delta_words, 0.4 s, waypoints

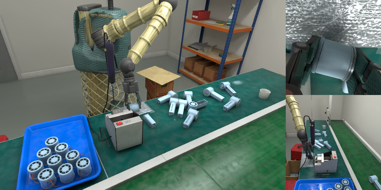R -39 608 877, 15 96 -24, 96 -8 27, 51. Camera 672, 1 52 85, 100 -2 0

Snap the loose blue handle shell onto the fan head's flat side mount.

R down 1 away 7 tipnear 9 ccw 14 tipright 6 close 9
